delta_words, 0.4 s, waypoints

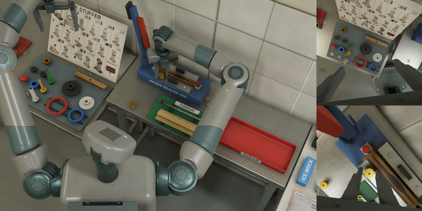R -10 1544 1144, -4 100 2, 98 4 18, 33. L -417 1255 1168, 0 100 0, 100 0 1, 128. Base. Camera 2447, -1 85 53, 100 2 0

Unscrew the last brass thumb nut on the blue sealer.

R right 0 tipnear 2 cw 61 tipleft 2 L right 0 tipaway 0 B500500500
